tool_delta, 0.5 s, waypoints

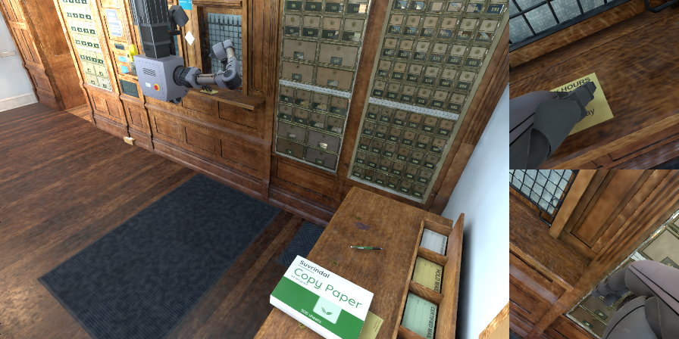R -171 545 1980, 0 100 0, 57 0 82, 96, tips 15 -12 123, 26 105 124, 5 106 125, -16 106 122, -40 102 103. L -446 835 2503, 11 95 -29, -49 -20 -85, 28, tips 55 -104 75, 30 -140 101, 5 -153 102, -20 -144 99, -44 -120 88. Base. Camera 849, 1 55 83, 100 -1 0

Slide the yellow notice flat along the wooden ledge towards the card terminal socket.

R500500500 L555509519497501501499t500500500i500498497m500502503r500497494l500498498
